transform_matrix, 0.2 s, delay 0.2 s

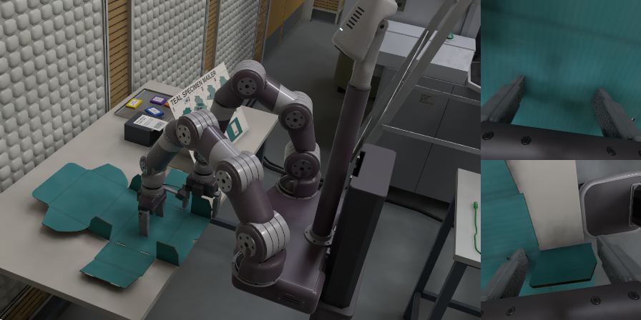R 342 -119 30, 0 0 -100, -100 0 0, 94. L 453 0 15, 0 0 -100, -1 100 0, 94. Base. Camera -132 1134 1125, 23 -80 -55, -93 -35 11
right matrix: 0.001 -1.000 0.002 0.342 -1.000 -0.001 0.000 -0.119 0.000 -0.002 -1.000 0.030; gripper: 0.094
left matrix: -1.000 -0.011 -0.002 0.453 -0.011 1.000 0.000 0.000 0.002 0.000 -1.000 0.015; gripper: 0.094
base: 0.000 0.000 0.000

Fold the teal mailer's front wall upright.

right matrix: 0.001 -1.000 0.001 0.355 -1.000 -0.001 0.000 -0.120 0.000 -0.001 -1.000 0.049
left matrix: -1.000 -0.011 -0.006 0.453 -0.011 1.000 -0.001 0.000 0.006 -0.001 -1.000 0.008
